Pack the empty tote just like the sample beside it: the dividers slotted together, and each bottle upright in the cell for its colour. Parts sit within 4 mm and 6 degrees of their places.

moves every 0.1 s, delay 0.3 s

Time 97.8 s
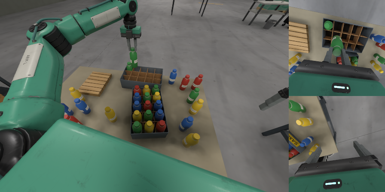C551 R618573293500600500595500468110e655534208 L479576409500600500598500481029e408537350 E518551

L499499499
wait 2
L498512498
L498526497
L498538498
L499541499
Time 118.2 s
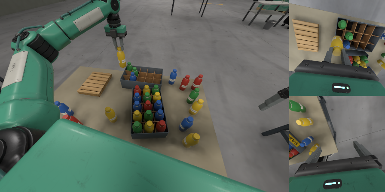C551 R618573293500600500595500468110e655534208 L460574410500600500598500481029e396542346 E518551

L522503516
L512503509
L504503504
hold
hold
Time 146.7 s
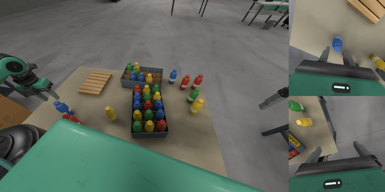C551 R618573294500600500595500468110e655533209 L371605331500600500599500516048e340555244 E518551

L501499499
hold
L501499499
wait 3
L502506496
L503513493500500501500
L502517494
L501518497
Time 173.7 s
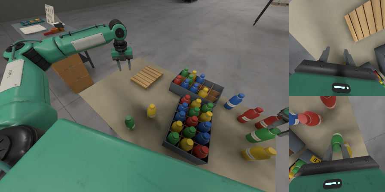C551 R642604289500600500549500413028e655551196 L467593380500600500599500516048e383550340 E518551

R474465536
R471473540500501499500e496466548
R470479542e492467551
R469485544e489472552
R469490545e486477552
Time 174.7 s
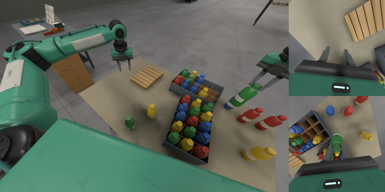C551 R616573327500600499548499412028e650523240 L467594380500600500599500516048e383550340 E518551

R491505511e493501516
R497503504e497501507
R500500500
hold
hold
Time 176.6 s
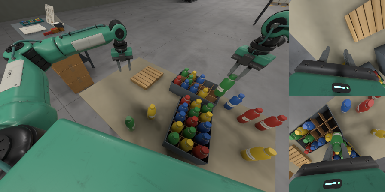C551 R606577343500600500548500412028e643521257 L467594380500600500599500516048e384550340 E518551

R499544498e501517508
R499540498e501516507
R499532499e500514507
R499521499e500510505
R500512498e499505504
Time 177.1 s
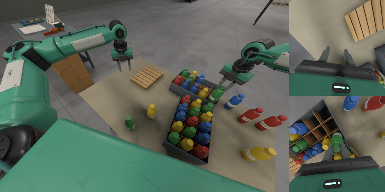C551 R606600344501600500548500412028e644529260 L467594380500600500599500516048e383550339 E518551

hold
hold
hold
R500499499
hold
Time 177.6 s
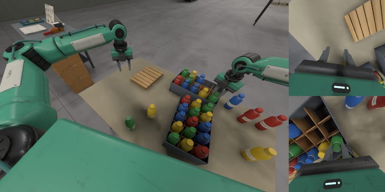C551 R606611344501600500548500412028e644534262 L467594380500600500599500516048e383550339 E518551

hold
R499499500
R499500501
R500502500
R500503499500500500520
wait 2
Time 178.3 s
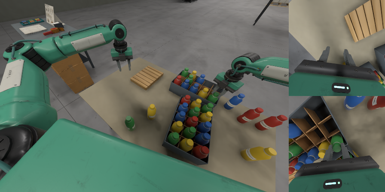C551 R606611345501600500548500412028e644534262 L467593380500600500599500516048e383550339 E518551

hold
R500498499
R500489499
R502478499
R515472498
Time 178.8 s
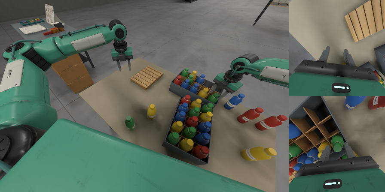C551 R606612345501600500548500412048e644534262 L467594380500600500599500516048e384550340 E518551

R530472496
R542482495
R549494494e508503483
R552500494e508506484
R550501494500500500500e506505488
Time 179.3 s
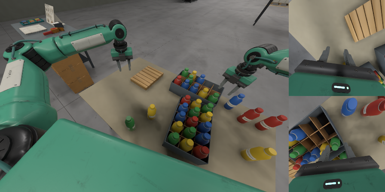C551 R615601344501600500548500412048e646531258 L467594380500600500599500516048e384550340 E518551

R544503495
R535504496
R523505496500500500500
R513505497
R505503499
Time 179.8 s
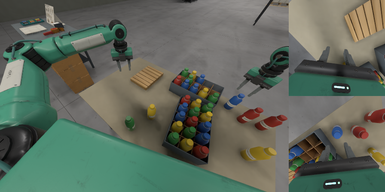C551 R640602341500600500548500412048e650534249 L467594380500600500599500516048e383550340 E518551

R501501499
hold
hold
hold
hold
hold
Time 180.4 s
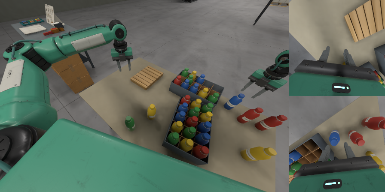C551 R646604341500600500548500412048e651536248 L467594380500600500599500516048e383550340 E518551

R498498500
hold
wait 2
R499505504
R498512508
R498518507
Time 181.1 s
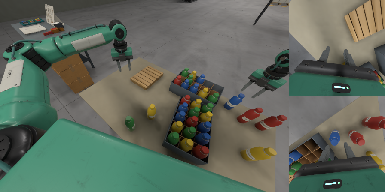C551 R645604341500600500548500412048e651536248 L467594380500600500599500516048e383550340 E518551

R499519503
R500515500
R500510498
hold
hold
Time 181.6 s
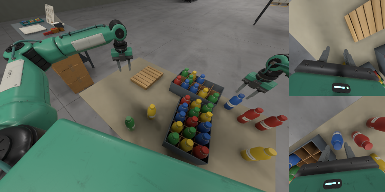C551 R645612344499600500548500412048e650539251 L467594380500600500599500516048e383550339 E518551

hold
R499499499500500499460
R499500499500500499460
R499500499500500500462
hold
hold
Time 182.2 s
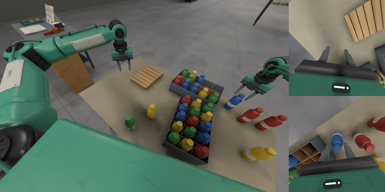C551 R645614344500600500548500412038e650540252 L467594380500600500599500516048e383550340 E518551

hold
R500488499
R499476500
R498461503e496484502
R495451504e494479504
R491447509
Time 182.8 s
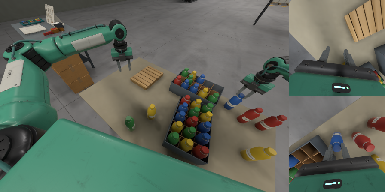C551 R645612343500600500548500412028e650539251 L467594380500600500599500516048e383550339 E518551

R486450514
R481456520
R477461526
R472469531
R469476534e474488538
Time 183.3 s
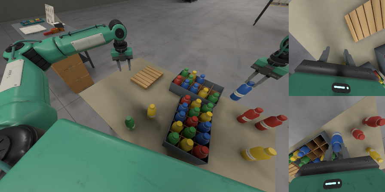C551 R642589348500600500548500412028e647530254 L467593380500600500599500516048e383550340 E518551

R467484536e471492540
R467490536e469496540
R470496532e471501536
R476499526e475502530
R484503517501501500500
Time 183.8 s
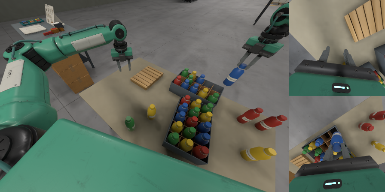C551 R627574365500600500548500412028e635523271 L467594380500600500599500516048e383550339 E518551

R491504509
R496503502
hold
hold
hold
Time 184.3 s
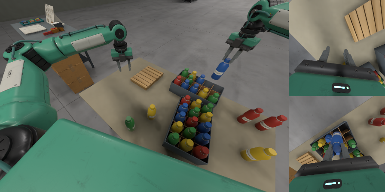C551 R616575377500600500547500412028e625523284 L467594380500600500599500516048e384550339 E518551

hold
hold
hold
R501498498
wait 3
R498512499
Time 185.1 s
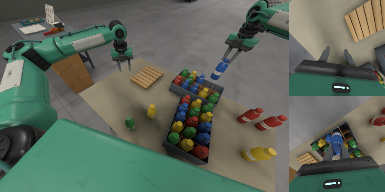C551 R615575378500600500548500412028e625524284 L467594380500600500599500516048e383550339 E518551

R497526500
R498537499
R499541499
R499545498
R499544498
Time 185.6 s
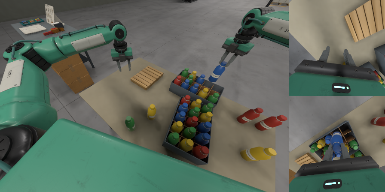C551 R615583378500600500548500412028e626526284 L467594380500600500599500516048e383550339 E518551

R500539498e498518508
R500532498
R500522499
R500512499
hold
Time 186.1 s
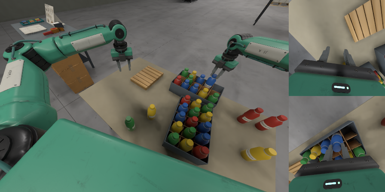C551 R615606378500600500548500412028e628536286 L467594380500600500599500516048e383550339 E518551

R500500498
hold
hold
hold
R500501499
R499504498500500500520
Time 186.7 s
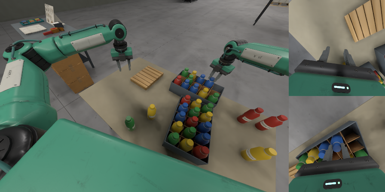C551 R615611378500600500548500412028e628539286 L467593380500600500599500516048e383550339 E518551

hold
R500500499
hold
R500497499
R500488499
R502477497
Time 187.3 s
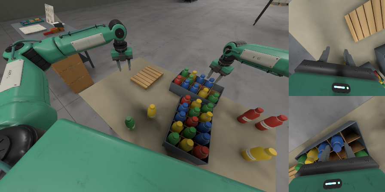C551 R614612378500600500547500412048e628540286 L467593380500600500599500516048e383550339 E518551

R508471486
R516472473
R523482462
R527492456e527493462
R528498454e526496460
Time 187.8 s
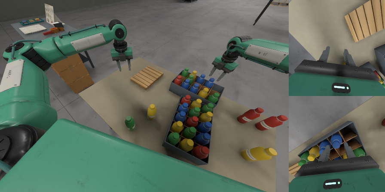C551 R616605376500600500548500412048e630536283 L467594379500600500599500516048e384550339 E518551

R527499455e524501460
R527499455e521501460
R528499454
R528499454
R527499454
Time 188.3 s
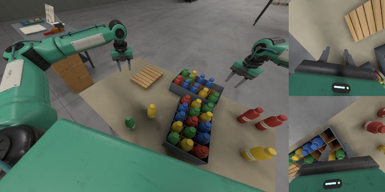C551 R629600354500600501548501412048e644533262 L467594380500600500599500516048e383550339 E518551

R527500455
R526501457
R523503462
R518504469
R512505479
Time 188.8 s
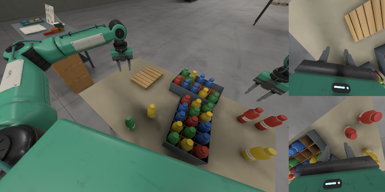C551 R645600330500600501548501412048e654536237 L467593380500600500599500516048e383550340 E518551

R507505488
R502503495
R500501498
R499499499
hold
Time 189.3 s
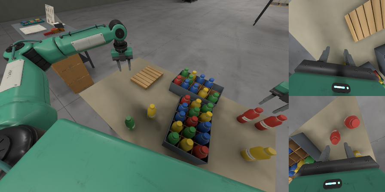C551 R654603316500600500547500412048e656541222 L467593380500600500599500516048e383550340 E518551

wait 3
R498499500
hold
R499499500
hold
hold
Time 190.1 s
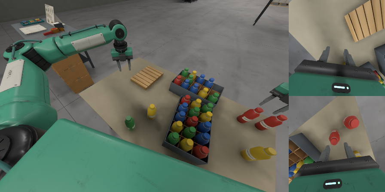C551 R654603316500600500547500412048e656541222 L467593380500600500599500516048e383550340 E518551

R500505504e499496509
R500512508
R500517507
R500520502
R499516500
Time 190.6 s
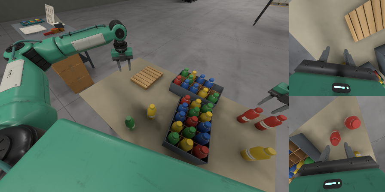C551 R654605317500600500548500412048e656540223 L467594380500600500599500516048e383550340 E518551

R499510499
R499504499
R499500499
hold
R499499499500500500460
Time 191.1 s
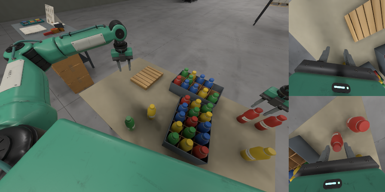C551 R654614319500600500547500412048e656542226 L467594380500600500599500516048e383550340 E518551

R499499499500500500460
R499499499500500500464
hold
hold
hold
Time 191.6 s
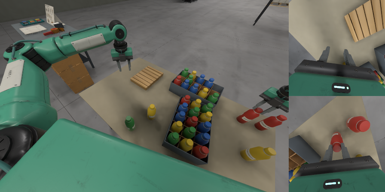C551 R654614319500600500547500412028e656542226 L467594380500600500599500516048e383550340 E518551

R499488500
R499475500
R496461503
R491452507e496482508
R485450513
R480454518
R474460524
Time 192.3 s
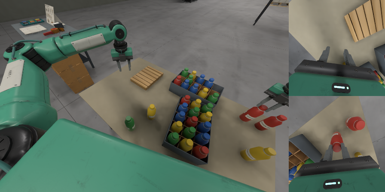C551 R653605319500600500547500412027e656540226 L467594380500600500599500516048e383550340 E518551

R470466528
R466472531
R464478532e485482538
R463482533e482482540
R462486534
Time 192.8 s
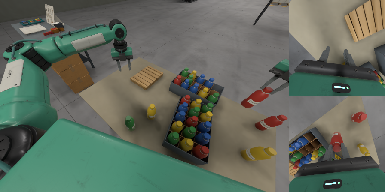C551 R642582330500600500547500412027e652529237 L467593380500600500599500516048e383550340 E518551

R462490535
R462492535
R461494535
R461496534e472494540
R462497535e469495540
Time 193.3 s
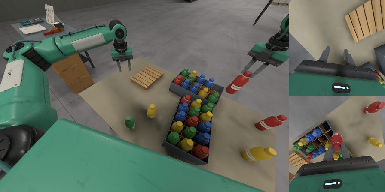C551 R622574349500600499547500412027e643522257 L467594380500600500599500516048e384550340 E518551

R463498534e468498539
R467501529
R473502524
R482502516
R490503508
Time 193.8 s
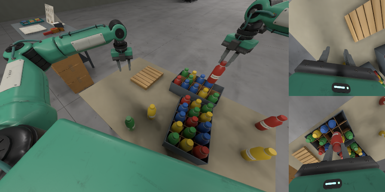C551 R602572368500600499547500412027e628519278 L467594380500600500599500516048e384550339 E518551

R496501502
hold
hold
hold
hold
